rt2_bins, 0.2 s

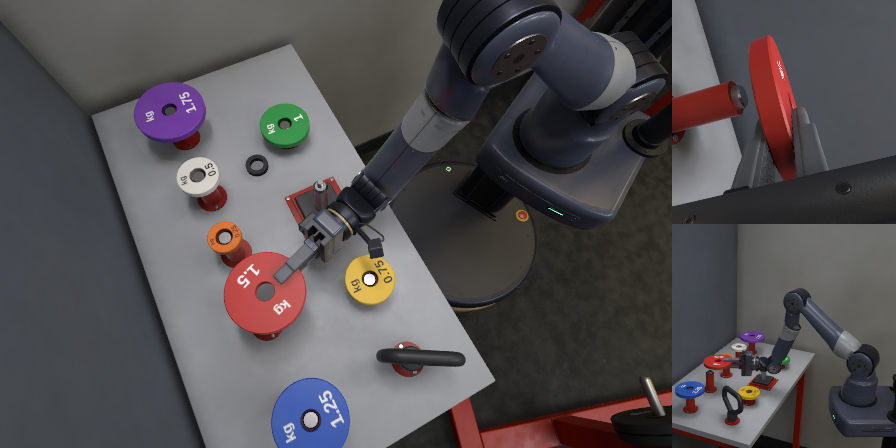R 623 -247 942, 99 -12 -2, 2 0 100, 16. Base. Camera 693 -107 1558, -30 -19 -93, -60 80 3

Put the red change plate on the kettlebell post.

0 105 122 132 128 128 123 239 128 128 128
